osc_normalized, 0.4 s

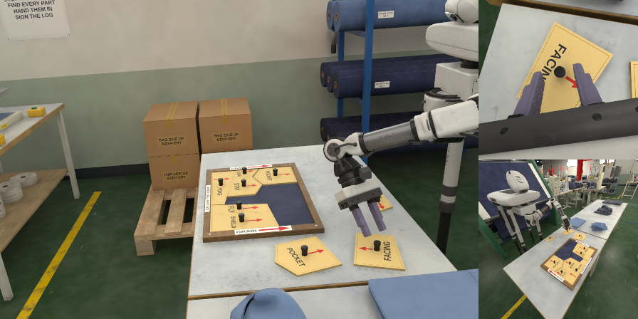R 555 304 60, -27 55 -79, 90 44 0, 40. Base. Camera 899 1260 647, -1 -93 -36, -100 4 -7

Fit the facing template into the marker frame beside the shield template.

[-0.029, 0.062, -0.180, 0.001, 0.001, 0.014, 0.99, 0.000, 0.000, 0.000]
